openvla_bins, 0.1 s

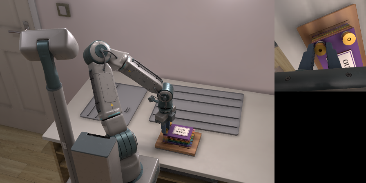R 137 182 1743, 5 80 60, 61 -50 62, 22. Base. Camera 1285, -6 -80 -59

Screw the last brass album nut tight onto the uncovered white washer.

128 128 128 131 164 154 42 128 128 128
